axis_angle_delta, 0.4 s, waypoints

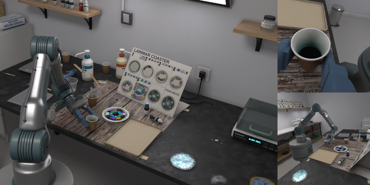R 441 -72 46, -40 -75 -53, -87 50 -5, 52. Base. Camera -878 -606 1034, 85 18 -49, 24 -97 5

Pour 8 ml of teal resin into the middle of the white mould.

position: -0.5 0.0 -1.1; rotation: 0.10 0.98 -0.15 0.3; gripper: 5.1
base: 0.0 0.1 0.0
